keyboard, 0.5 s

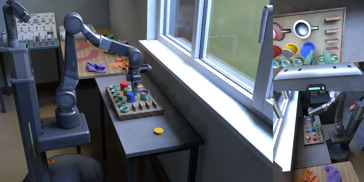R -13 730 1571, 0 100 0, 27 0 -96, 33. Base. Camera 1584, 0 42 91, 100 0 0

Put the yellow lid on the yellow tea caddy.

> d52 f10 s106 z33
